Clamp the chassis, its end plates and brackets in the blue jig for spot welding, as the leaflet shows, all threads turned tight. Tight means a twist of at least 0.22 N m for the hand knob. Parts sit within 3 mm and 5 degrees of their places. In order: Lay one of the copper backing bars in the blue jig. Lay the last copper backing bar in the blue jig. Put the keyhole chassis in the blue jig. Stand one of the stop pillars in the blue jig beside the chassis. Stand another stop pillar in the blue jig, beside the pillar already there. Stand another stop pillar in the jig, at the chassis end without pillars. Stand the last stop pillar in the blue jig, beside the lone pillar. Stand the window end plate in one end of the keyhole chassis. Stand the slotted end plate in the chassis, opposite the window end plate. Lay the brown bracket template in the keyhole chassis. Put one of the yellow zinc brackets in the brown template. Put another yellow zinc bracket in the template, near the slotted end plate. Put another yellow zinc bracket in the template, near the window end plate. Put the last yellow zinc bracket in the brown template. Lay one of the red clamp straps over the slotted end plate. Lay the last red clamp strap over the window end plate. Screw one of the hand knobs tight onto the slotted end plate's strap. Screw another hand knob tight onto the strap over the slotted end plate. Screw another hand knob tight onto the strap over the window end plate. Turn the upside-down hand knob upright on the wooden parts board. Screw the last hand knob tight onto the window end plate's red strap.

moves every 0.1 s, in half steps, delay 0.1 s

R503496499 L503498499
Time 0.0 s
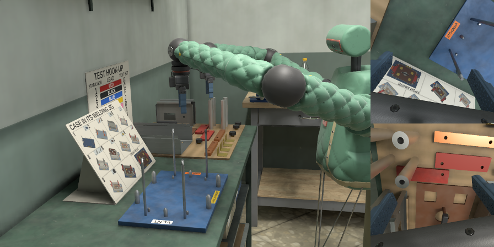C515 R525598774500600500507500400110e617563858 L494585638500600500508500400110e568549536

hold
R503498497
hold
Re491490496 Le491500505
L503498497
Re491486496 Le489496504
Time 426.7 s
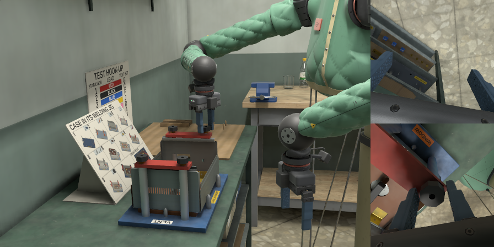C515 R514600611500600500566500576041e511540737 L564624491500600500518500402110e650504426

R503496503500388500500
R503498503498388499500
R501496503498386499500e484460491
R501498503500388500500
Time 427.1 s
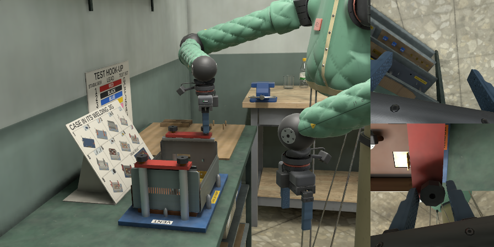C515 R514599611500600500490500600041e508533737 L564624491500600500518500402110e650504426

R501496503500386500500
R504498502500392500500
R501496503500412500500
R503498503500436500500
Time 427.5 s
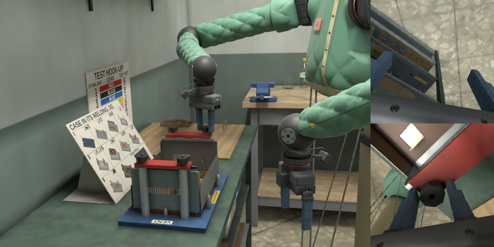C515 R514599611500600501421500562041e505525735 L564624491500600500518500402110e650504426

R501496503498466499500
hold
R503498503500498500500
R504498502500500500460
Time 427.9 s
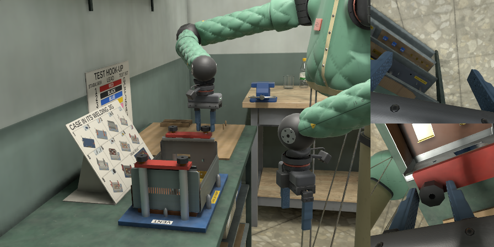C515 R514599611500600500406500535041e505523735 L564624491500600500518500402110e650504426

R502498501
hold
hold
hold
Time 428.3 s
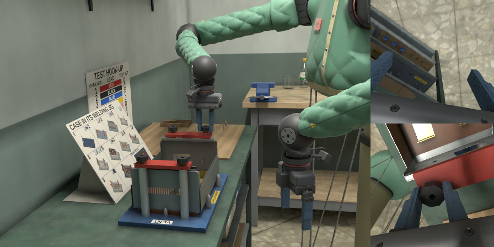C515 R514599611500600500406500535031e505523735 L564624491500600500518500402110e650504426

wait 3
R503498503500544500500
R503498503500588500500
R503498503500610500500
R503498503500610500500e506528496
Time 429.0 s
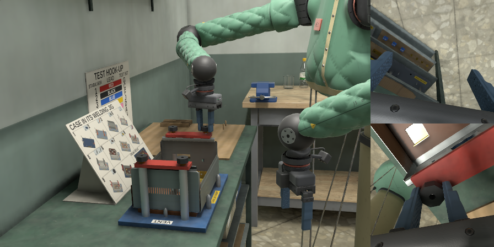C515 R514599611500600500421500562031e506526736 L564624491500600500518500402110e650504426

R503498503500610500500
R503498503500610500500
R503498503500610500500
R504498502500612500500
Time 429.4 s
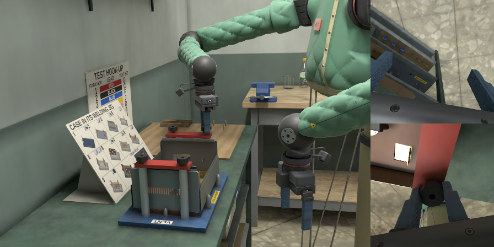C515 R514599611500600500489500599031e508532737 L564624491500600500518500402110e650504426

R504498502500612500500
R504498502500608500500
R504498502500610500500
R504498502500612500500e511536494
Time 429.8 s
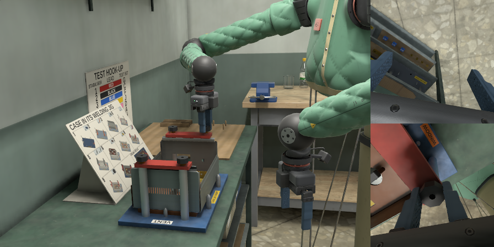C515 R514599611500600500563500577031e511540737 L564624491500600500518500402110e650504426

R504498502500610500500
R504498502500610500500
R504498502500612500500
R502498501500610500500e515540491
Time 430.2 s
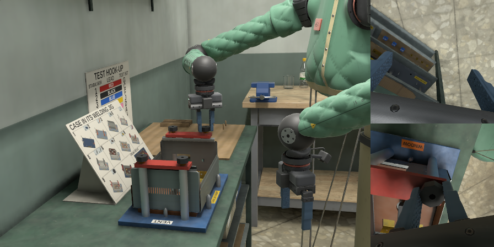C515 R514599611500600500600500509031e514547738 L564624491500600500518500402110e650504426

R502498501500608500500
R502498501500610500500
R502498501500612500500
R502498501498610499500e518542488
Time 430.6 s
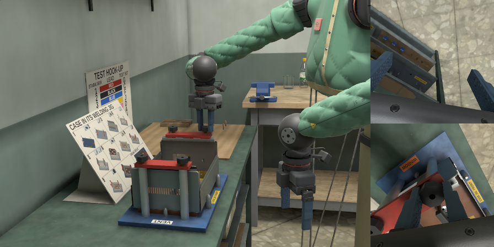C515 R514600611500600500582500442031e518556737 L564624491500600500518500402110e650504426

R502498501498610499500
R502498501500610500500
R501498503500612500500
R501498503500608500500
